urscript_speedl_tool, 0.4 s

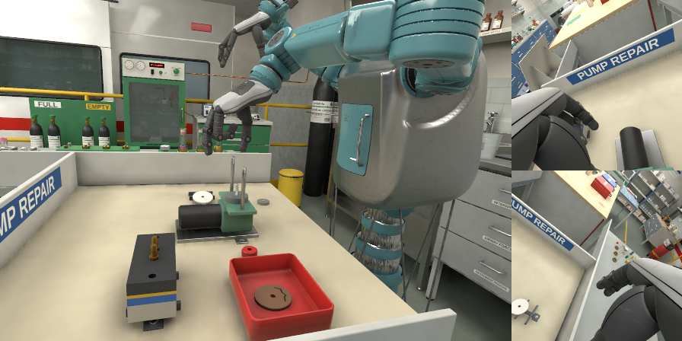R -36 -84 869, 0 100 0, -99 0 -12, 96, tips 15 -12 123, 21 106 124, 4 106 125. L -52 103 601, -9 99 14, 77 -2 63, 44, tips 15 -6 124, 15 -87 126, 6 -44 74. Base. Camera 284, 2 24 97, 100 -6 0

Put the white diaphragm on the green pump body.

speedl(in_tool([0.000, 0.000, 0.000, 0.00, 0.00, 0.00]), a=5) # right
rq_move(0) # right
set_thumb([0.000, 0.000, 0.000]) # right
set_index([0.000, 0.000, 0.000]) # right
set_middle([0.000, 0.000, 0.000]) # right
speedl(in_tool([0.205, 0.059, 0.070, -0.05, 0.15, 0.52]), a=5) # left
rq_move(137) # left
set_thumb([0.000, 0.000, 0.000]) # left
set_index([0.000, 0.000, 0.000]) # left
set_middle([0.000, 0.000, 0.000]) # left
set_base([0.000, 0.000, 0.000])
